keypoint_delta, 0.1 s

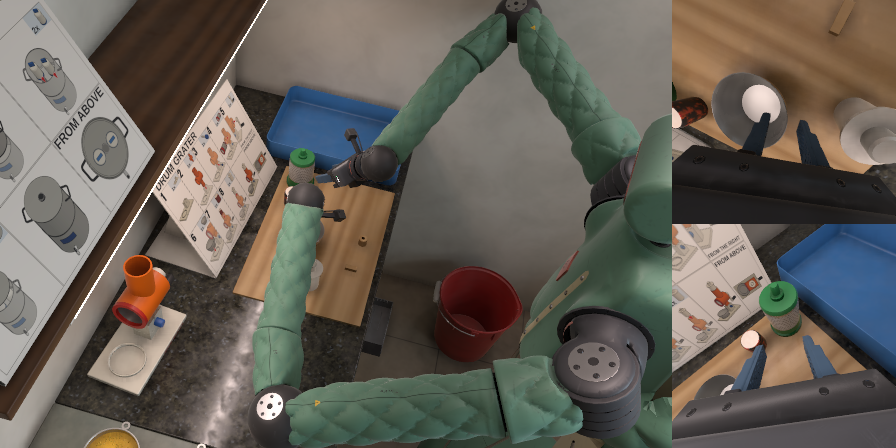R 115 1269 1262, -51 71 48, 69 1 72, 52. L 54 1335 1073, 2 98 21, -6 21 -98, 38. Camera 1389, 8 76 65, 99 -10 0

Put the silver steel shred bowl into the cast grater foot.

R500500500 L500505500500499501500499500
